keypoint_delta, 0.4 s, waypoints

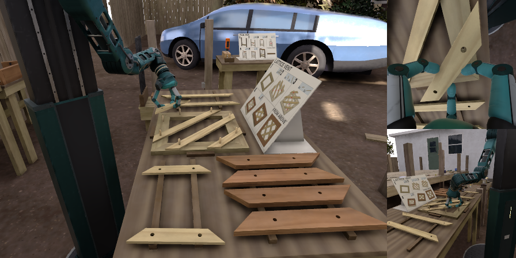R -112 404 1033, 12 98 -15, -72 18 67, 43, tips 0 -34 137, 24 14 135, -24 14 135. Base. Camera 1321, -1 45 90, 100 1 0

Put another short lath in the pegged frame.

R500502501489504511510498492t500508496i495497498m505497498 B500500500
